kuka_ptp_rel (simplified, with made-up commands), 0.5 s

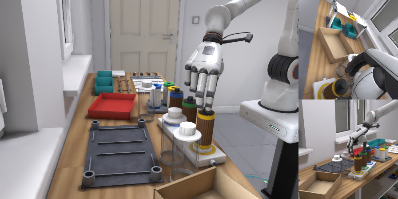R joints -1 -4 123 27 46 -81, 533 116 210, -1 -1 -100, 72 70 -1, 73, tips 21 19 177, 34 113 178, 9 113 178, -14 57 93, -31 56 84. Torso joints 468. Base. Camera 1004 760 484, -35 -87 -33, -93 37 3

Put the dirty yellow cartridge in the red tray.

PTP_REL {A1 0.26, A2 1.88, A3 2.00, A4 4.86, A5 -3.27, A6 -3.84}
GRIP(73.1)
